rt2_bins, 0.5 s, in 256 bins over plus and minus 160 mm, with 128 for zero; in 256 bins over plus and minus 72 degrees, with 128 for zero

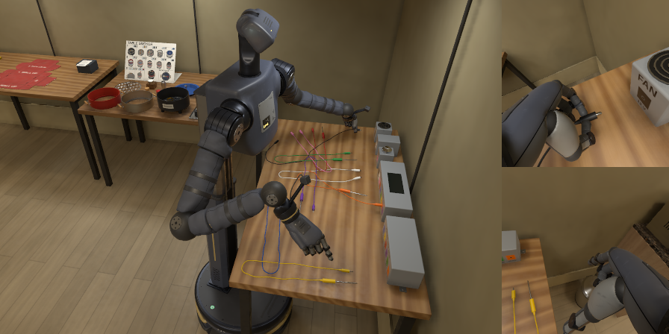R 440 -350 1143, 14 31 -94, 91 -42 0, 72, tips 15 -12 123, 15 106 124, 6 44 74, -10 40 66, -22 39 59. L 319 770 888, 31 9 -95, 27 -96 0, 1, tips 18 -34 106, 19 -56 108, 7 -44 63, -10 -43 57, -22 -42 52. Base. Camera 622 -1138 2032, -36 71 -60, 90 44 -1

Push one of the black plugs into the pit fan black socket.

0 128 128 128 128 128 128 65 128 128 128 128 128 128 128 128 128 128 128 128 128 128 128 160 135 124 128 127 129 255 128 128 128 128 128 128 128 128 128 128 128 128 128 128 128 128 128 128
